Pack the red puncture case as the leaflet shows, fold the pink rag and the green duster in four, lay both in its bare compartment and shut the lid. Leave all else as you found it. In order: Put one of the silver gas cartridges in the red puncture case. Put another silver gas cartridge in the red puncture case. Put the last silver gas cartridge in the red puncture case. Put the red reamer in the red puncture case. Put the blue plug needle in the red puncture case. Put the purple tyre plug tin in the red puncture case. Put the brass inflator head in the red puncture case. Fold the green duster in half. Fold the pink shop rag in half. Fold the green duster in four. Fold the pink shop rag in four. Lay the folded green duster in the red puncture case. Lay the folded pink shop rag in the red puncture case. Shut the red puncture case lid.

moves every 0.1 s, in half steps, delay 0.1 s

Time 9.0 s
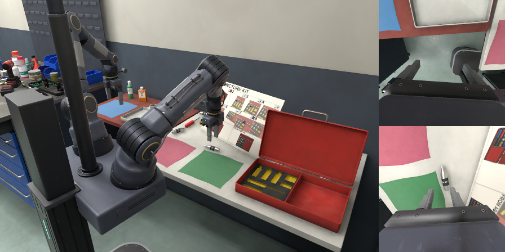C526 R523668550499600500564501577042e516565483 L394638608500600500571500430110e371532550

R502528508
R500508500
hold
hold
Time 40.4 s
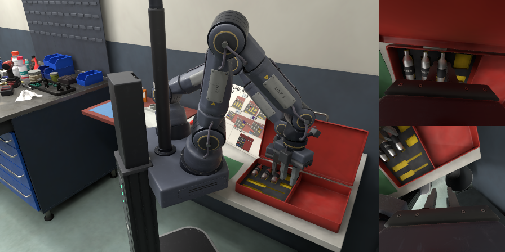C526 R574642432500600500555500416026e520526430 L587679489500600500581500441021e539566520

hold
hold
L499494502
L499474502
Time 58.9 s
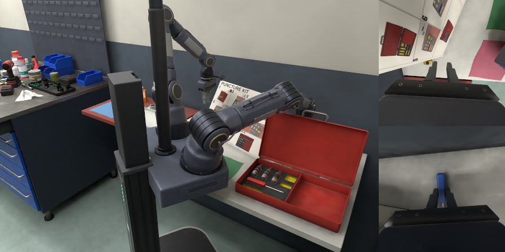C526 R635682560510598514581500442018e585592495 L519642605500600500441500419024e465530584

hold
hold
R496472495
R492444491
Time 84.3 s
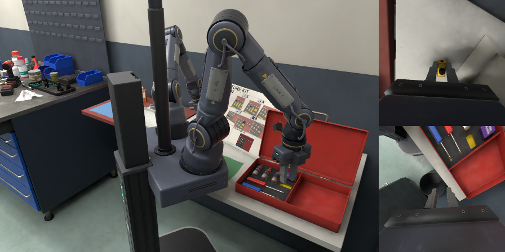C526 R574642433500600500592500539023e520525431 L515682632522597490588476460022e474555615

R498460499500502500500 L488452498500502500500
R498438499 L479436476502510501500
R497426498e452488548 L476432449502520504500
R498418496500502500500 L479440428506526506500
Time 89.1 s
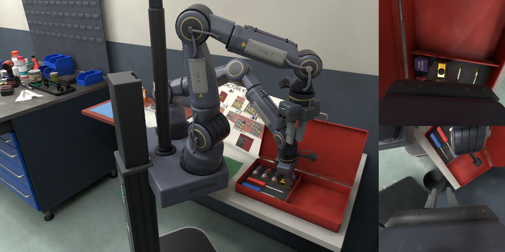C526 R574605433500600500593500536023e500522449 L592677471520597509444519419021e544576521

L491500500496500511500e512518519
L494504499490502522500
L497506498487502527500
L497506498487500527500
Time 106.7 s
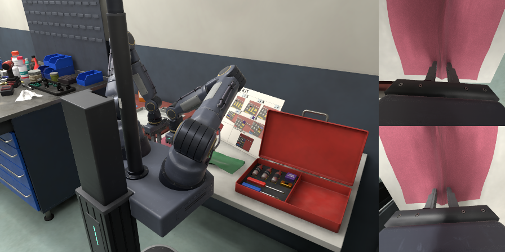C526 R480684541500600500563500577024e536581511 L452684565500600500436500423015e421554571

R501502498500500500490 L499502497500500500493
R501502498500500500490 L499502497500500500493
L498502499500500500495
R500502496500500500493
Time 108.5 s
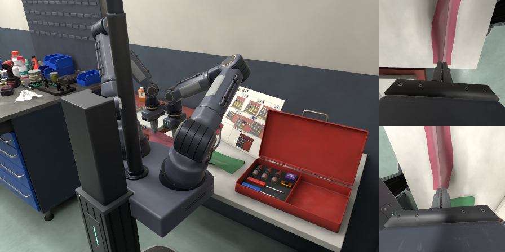C526 R479661541500600500563500577002e539568503 L451661564501600500436501423002e408538553

R536528541 L536526541
R535546540 L535544540
R530550536 L532550537
R531550534e509544517 L530550536e533554556
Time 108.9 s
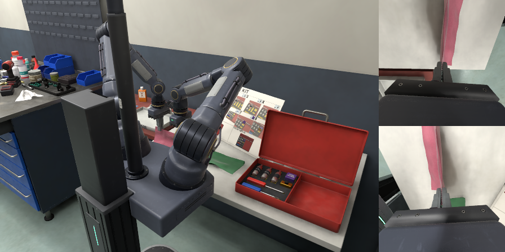C526 R486666549500600499563501577002e540573505 L458666572500600499436500423002e413544561

R530550533e508544514 L530550533
R530552533e505548515 L530552533
R528548532e502542513 L528548532
R524540527503500499522e499532511 L522540526500500500522
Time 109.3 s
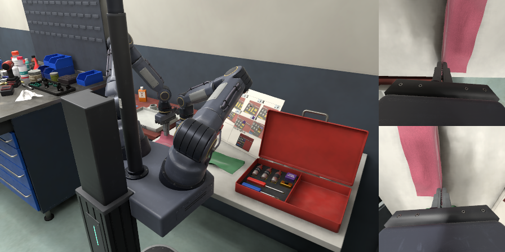C526 R493679558500600499563501577002e542585509 L466679581500600499436500423002e422558574

R513524514e499518506 L513522514
Re501510503
hold
hold
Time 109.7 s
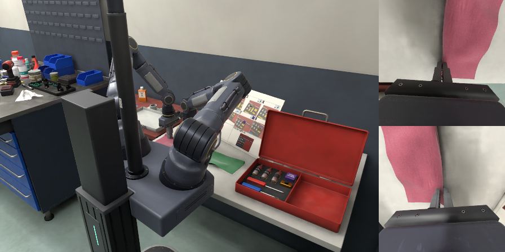C526 R495684561500600500563500577015e542587510 L468683584500600499436499423006e423561576

R501498498
hold
hold
R499478497 L502476497
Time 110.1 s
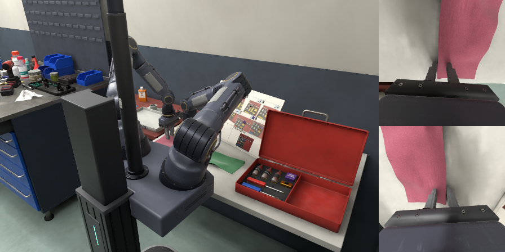C526 R495684561500600500563500577024e542587510 L468683584500600499436500423024e423560576

R502458497500504500506 L502456497502496501506
R511460485500516500500 L500462491502484501500
R524476470500530500517 L504480484500472500517
R537486459500546500500 L508488477500454500500
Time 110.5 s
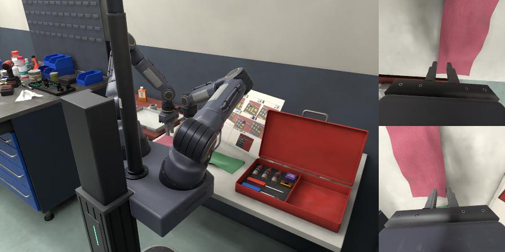C526 R497677559500600500570500572026e543582508 L468677583500600500443500418024e422556573

R545490450499560502518 L510490471500438500527
R546492443499564502500e535470458 L510490467500434500500
R549492443500564500507e534470457 L510492467500432500511
R548492444500562500500e526468458 L510492467500432500500
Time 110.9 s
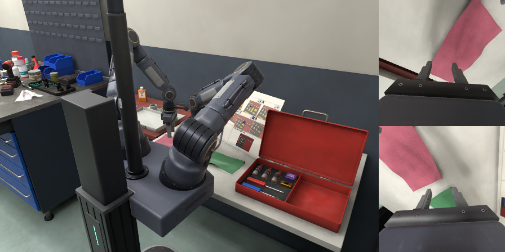C526 R507675548500600500594500534058e550575500 L470675577500600500485500401058e426552570

R549494447500564500505e523466456 L509492468500432500504
R548494444500566500500e521468455 L510492467500432500500
R548492444498564499500 L510494467500432500500
R548492444498564499500 L510494467500432500500
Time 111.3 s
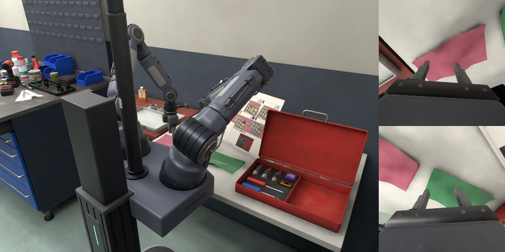C526 R517673537500600500599500487063e555567489 L473673570500600500535500406063e433547565

R546494448500562500500 L509492468500434500500
R539496456500552500500 L506494473500444500500
R529496466500538500503 L505496480500458500503
R513496482500522500500 L502498488500476500500
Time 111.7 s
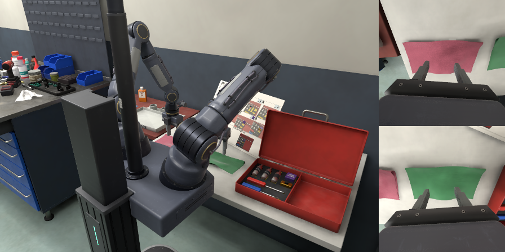C526 R527672526500600500585500447063e557560480 L474672564500600500573500432063e440543560

R503498495 L500498496
hold
hold
hold
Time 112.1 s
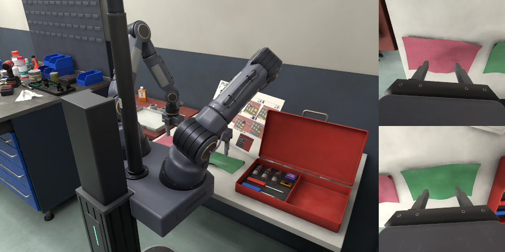C526 R528672525500600500581500442066e558558478 L475672564500600500577500436066e441543559

hold
hold
hold
R498500499 L498500499
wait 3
R500518504e507520511 L500518504
R500540509500498500500 L502538508
R501550507 L501548505
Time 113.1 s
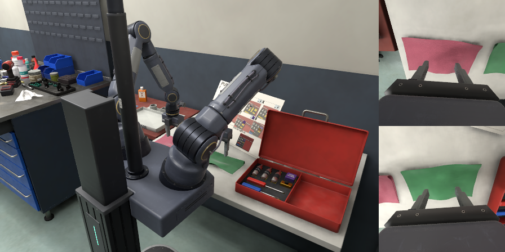C526 R528674526500600500581500442066e558560479 L475674564500600500577500436066e442544559

R501546503 L501546503
R499534497 L498534499
R499520497 L498520499
R498506499500500500497 L499508497500500500497
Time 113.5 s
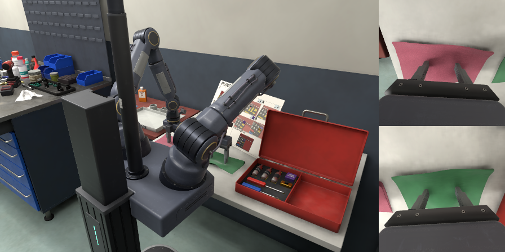C526 R528684527500600500582500443066e559566485 L475684565500600500577500436066e450550563

L499506497500500500490
L498504499500500500490
R498506499500500500490 L498504499500500500490
R498506499500500500490 L498504499500500500490
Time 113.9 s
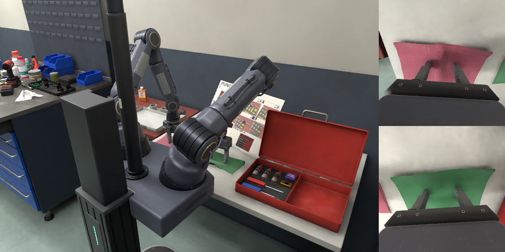C526 R528684527500600500582500443061e559567485 L475684565500600500577500436056e451551563

R499506497500500500490 L498506499500500500490
R499506497500500500490 L498504499500500500490
R499506497500500500490
L498506499500500500490
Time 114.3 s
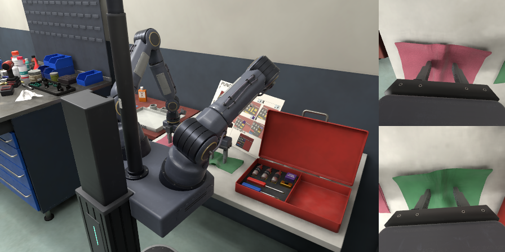C526 R528684527500600500582500443057e558567485 L475684565500600500577500436047e451551563

R499506497500500500490 L498506499500500500490
R499506497500500500490 L498504499500500500490
R499506497500500500490 L498504499500500500490e498508508
R499506497500500500490 L498506499500500500490
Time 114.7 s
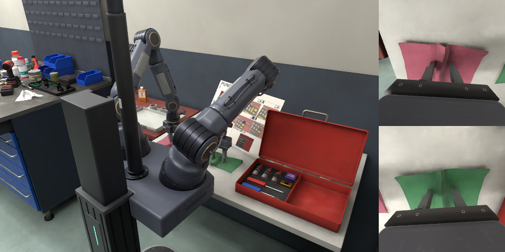C526 R528684527500600500582500443047e558567485 L475684565500600500577500436037e451551563

hold
R499506497499500502490 L498504499500500500490
R499506497499500502490 L498504499500500500490
R499506497500500500490 L498506499500500500491
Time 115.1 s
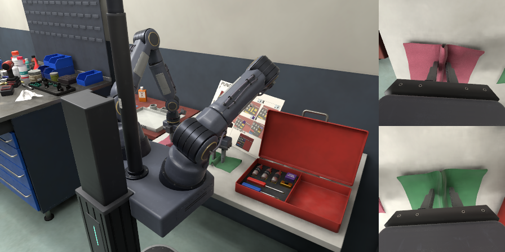C526 R528684527500600500582500443037e559567485 L475684565500600500577500436018e450551564

L498506499500500500491
L499504497500500500494
R498506496500500500490 L499504497500500500494
R498506496500500500490 L499506497500500500494
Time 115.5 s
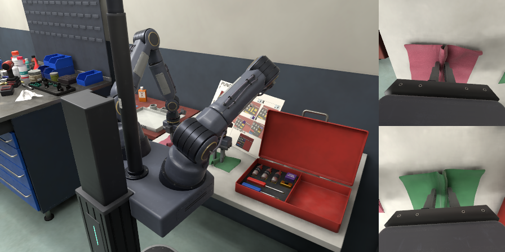C526 R528684527500600500582500443028e559567485 L475684565500600500577500436012e450551564

R500506496500500500491
R500506496499500502491
R499506497499500502495
R498506496498502499495
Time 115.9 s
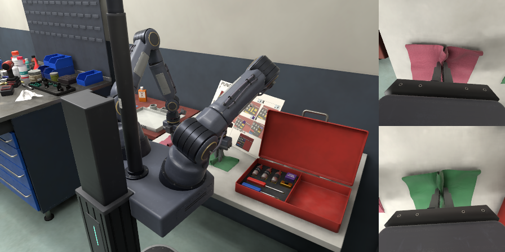C526 R528684527500600500582501443004e559567485 L475684565500600501577500436004e450551563

hold
R500506496500500500500
hold
hold
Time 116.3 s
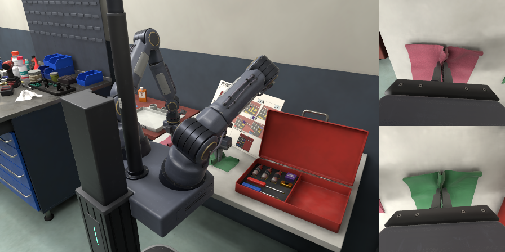C526 R528684527500600500582500443003e558566485 L475684565500600501577500436004e450551563

hold
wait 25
R493484501 L491484504
R483460506 L482460511
R473436515e490472485 L478438515
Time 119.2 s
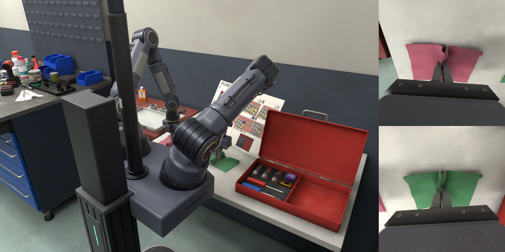C526 R527682528500600500582500443003e558566485 L474681566500600500577500436004e448550563

R473428515 L475428516
R475426516 L474424517
R479432513 L480434514
R503474495 L503476495
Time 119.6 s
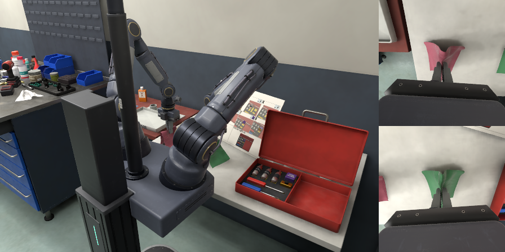C526 R521666531500600500582500443003e555558481 L469666570501600501577500436004e431541559

R529520477 L527518476
R542540471 L539540467499500502500
R543540469 L540540465
R540538470e527520485 L538536466
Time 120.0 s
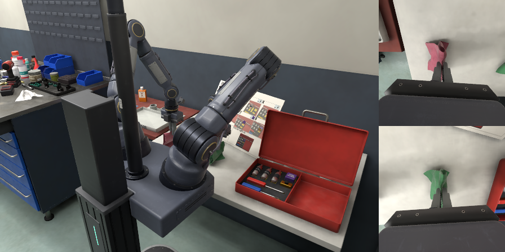C526 R529671526500600500582500443003e558558477 L476671565500600500577500436004e439543559

R538536469 L538536466
R538534469 L537532468
R536530472 L533530470
R533528475 L530528471
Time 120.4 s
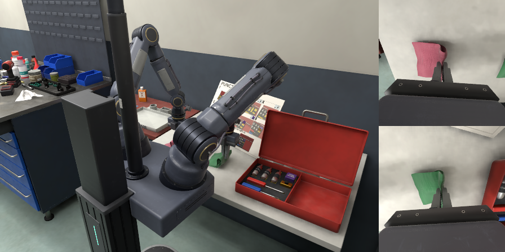C526 R536677521500600500582500443003e562561474 L483677559500600500577500436004e449546559

R528524479 L526524475
R518514485 L516514484
R507504495500500500523 L506506494500500500522
hold
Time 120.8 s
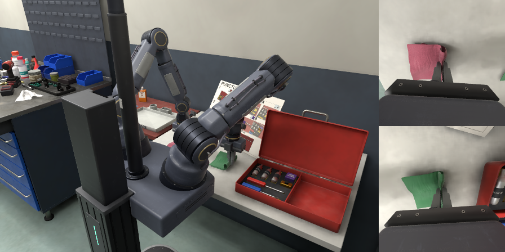C526 R542682517500600500582500443003e564563472 L488682555500600500577500436004e459550557

R498502499 L498500499
hold
hold
hold
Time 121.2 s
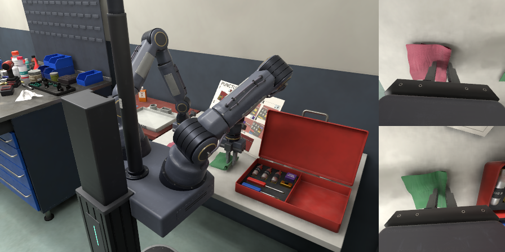C526 R542682517500600500582500443025e565563472 L488682555500600500577500436026e459550557

hold
hold
R498488499 L498478499
R498478499 L495456501
R498472499 L476442509
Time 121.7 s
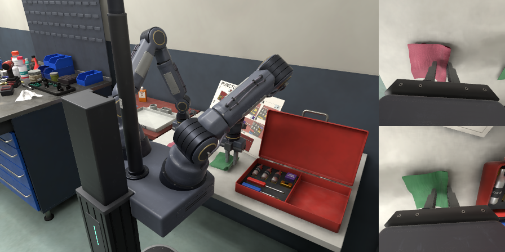C526 R542680517500600500582500442026e564562471 L487677555500600500577500436026e455547557

R499468497502500501511 L456438521
R506466494504500505500 L439440530
R510468490506500510513e516494447 L429442536
R512476491507500511500 L424442537
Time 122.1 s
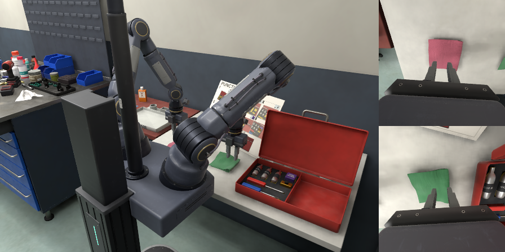C526 R542674517497600502582504443026e564559466 L477666560500600500577500436026e441540555

R509482492507500508500 L421442538
R505490496504500505500 L420444540
R501496498 L422446541
L422448541
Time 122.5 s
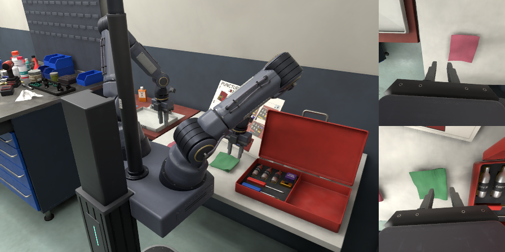C526 R544671515492599506581510443039e566558458 L460653569500600500577500436026e419533548

L425448538
L437456531
L453468522
L475484511
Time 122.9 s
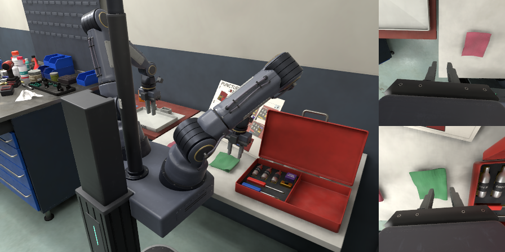C526 R544671515492599506581510443039e567558458 L445643577500600500577500436026e407529537

hold
hold
hold
R494520494500498500500 L499498497
R493542492
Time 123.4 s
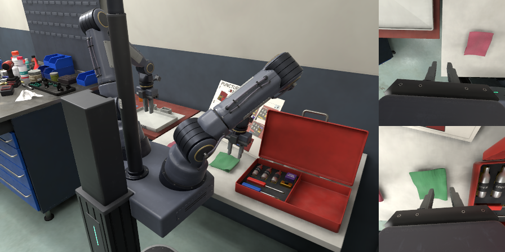C526 R544671515492599506581510443039e567558458 L443642578500600500577500436026e406529535

R494550494
R498548496
R499536497
R498520499500500500487
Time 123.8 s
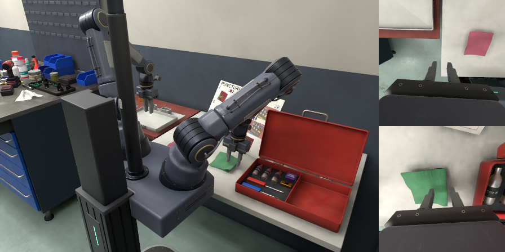C526 R543681514491599506582510444039e568564463 L444642578500600500577500436026e406529535

R495506501
R490500506500500500474
R487498506
R487498506500500500461
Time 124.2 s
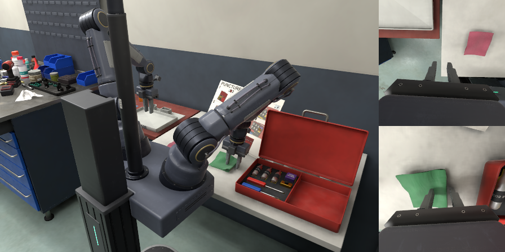C526 R542683515491599506582510443034e568565466 L443642578500600500577500436026e406529535

R487496506
R487496506
R492500502
Re504506500
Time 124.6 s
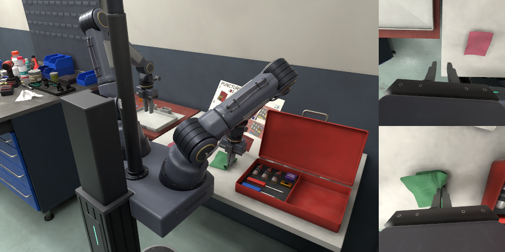C526 R540683517491599506582510443003e567565468 L443642578500600500577500436026e406529535

hold
hold
hold
R497474501499500497500
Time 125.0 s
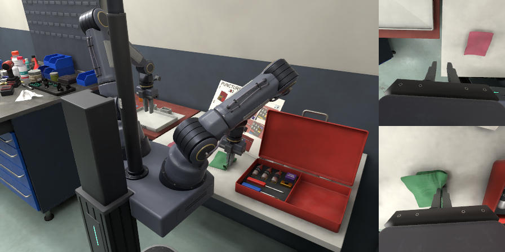C526 R539683517491599506582510444003e568565468 L443642578500600500577500436026e406529535

R495446501498500496500
R494426503497500494500
R495418501497500494500
R495416501496500495500e477456471
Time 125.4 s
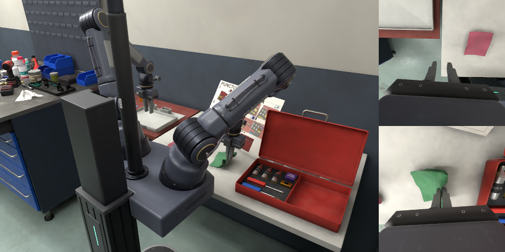C526 R539673518494600504582507443003e564558465 L443642578500600500577500436026e406529535

R499418497494500494500e479462468
R514418487496500495500
R530422476498500496500
R551434460498500496500
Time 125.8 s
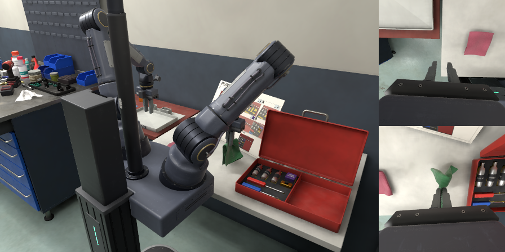C526 R539655517499600501582502443003e559549457 L443642578500600500577500436026e406529535

R569446447
R578462441
R585472436
R586482434500502500500e488492440
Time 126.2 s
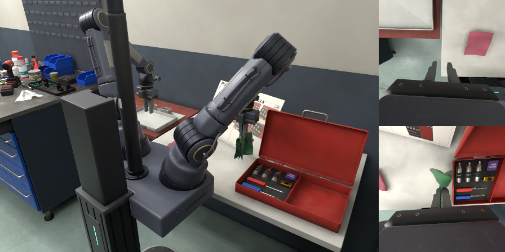C526 R553643507500600500582500443003e554541441 L443642578500600500577500436026e406529535

R583490435e492498449
R586494434e494500458
R582498436
R586500434
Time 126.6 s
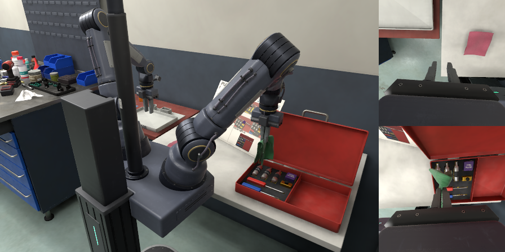C526 R572640493499600500582501443003e552540429 L444642577500600500577500436026e406529535

R586500434
R583498435498502499500
R582500436
R576512444
